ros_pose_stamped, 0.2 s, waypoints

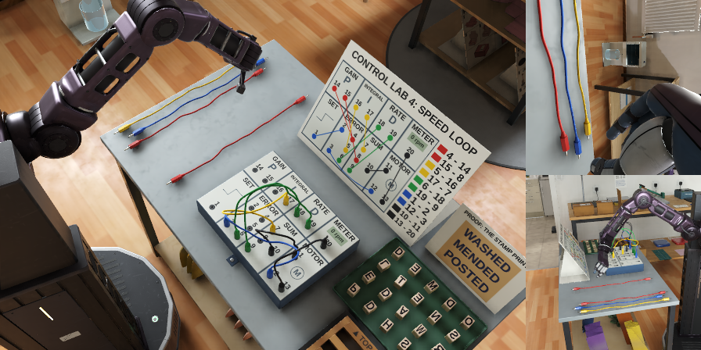R 241 -649 140, 22 -61 -76, 84 52 -17, 12, tips 13 22 104, 12 57 106, 5 36 62, -8 34 55, -18 33 49. Base. Camera -690 -292 1170, 49 -21 -85, -39 -92 1
pose: {position: {x: 0.2412, y: -0.6489, z: 0.1403}, orientation: {x: 0.429, y: 0.835, z: -0.233, w: 0.254}}
gripper: {position: 0.0125}
thumb: {thumb_x: 0.0129, thumb_y: 0.0217, thumb_z: 0.1044}
index: {index_x: 0.0124, index_y: 0.0573, index_z: 0.1057}
middle: {middle_x: 0.0052, middle_y: 0.0363, middle_z: 0.0621}
ring: {ring_x: -0.0084, ring_y: 0.0343, ring_z: 0.0550}
little: {little_x: -0.0183, little_y: 0.0334, little_z: 0.0494}
base: {forward: 0.0000, left: 0.0000, turn_left: 0.000}

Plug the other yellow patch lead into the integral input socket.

pose: {position: {x: 0.3094, y: -0.6669, z: 0.1276}, orientation: {x: 0.487, y: 0.782, z: -0.242, w: 0.304}}
gripper: {position: 0.0133}
thumb: {thumb_x: 0.0130, thumb_y: 0.0219, thumb_z: 0.1044}
index: {index_x: 0.0122, index_y: 0.0571, index_z: 0.1056}
middle: {middle_x: 0.0051, middle_y: 0.0364, middle_z: 0.0623}
ring: {ring_x: -0.0084, ring_y: 0.0343, ring_z: 0.0546}
little: {little_x: -0.0180, little_y: 0.0334, little_z: 0.0488}
base: {forward: -0.0003, left: -0.0003, turn_left: 0.001}
